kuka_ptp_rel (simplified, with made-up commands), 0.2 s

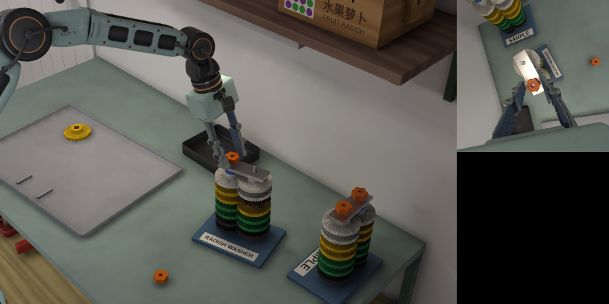R joints -14 45 -31 73 12 55 77, 674 -107 239, 17 -22 -96, -99 -2 -17, 41. Torso joints 423. Base. Camera -165 -939 1116, 57 57 -59, 71 -70 0

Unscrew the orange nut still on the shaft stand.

PTP_REL {A1 -1.36, A2 1.90, A3 -2.60, A4 -2.29, A5 1.23, A6 2.56, A7 10.09}
GRIP(30.8)
